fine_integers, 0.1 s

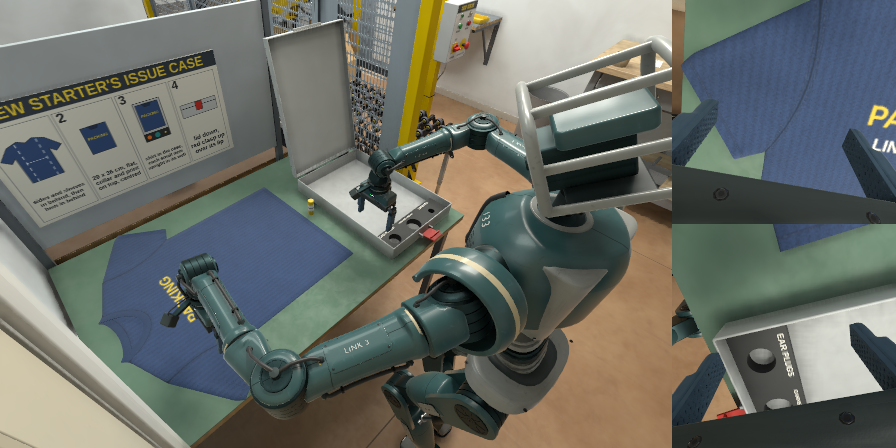R 477 -37 133, 0 -1 -100, 100 4 0, 110. L 457 545 127, -1 13 -99, 100 2 0, 110. Base. Camera -51 601 907, 53 -47 -70, -65 -76 2
47686,-3654,13293,21779,22574,-48,11000,45656,54453,12653,-21256,-21734,-1403,11000,0,0,0

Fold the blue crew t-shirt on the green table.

47646,-3676,13322,21778,22573,-29,11000,45620,54432,12694,-21253,-21732,-1415,11000,2799,2947,201
